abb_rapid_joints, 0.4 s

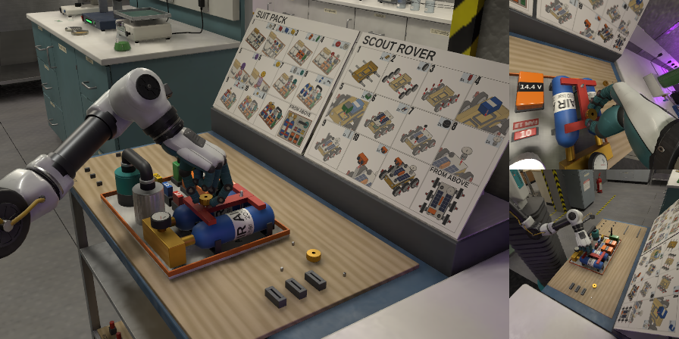R joints 17 5 93 -28 -93 61, 475 -358 81, 0 1 -100, 38 -93 -1, 17, tips 15 30 124, 24 62 125, 6 62 125, -10 42 57, -21 41 51. Torso joints 445. Base. Camera -265 -834 535, 81 41 -42, 45 -89 0
MoveAbsJ [17.2,5.4,92.5,-28.3,-93.1,61.4], vmax, fine, tool0;
g_MoveTo 17.0;
Set_thumb [15.3,29.8,123.9];
Set_index [23.6,61.8,124.9];
Set_middle [6.4,61.8,124.9];
Set_ring [-10.2,42.1,56.7];
Set_little [-21.5,41.1,51.4];
Set_torso [444.8];
Set_base [0.0,0.0,0.0];

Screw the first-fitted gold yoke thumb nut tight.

MoveAbsJ [28.3,2.6,75.0,-36.1,-108.8,92.9], vmax, fine, tool0;
g_MoveTo 2.1;
Set_thumb [17.8,47.3,118.1];
Set_index [21.6,52.2,121.5];
Set_middle [5.9,52.7,121.1];
Set_ring [-10.6,42.4,56.4];
Set_little [-21.1,41.3,51.2];
Set_base [-0.2,-0.1,0.0];
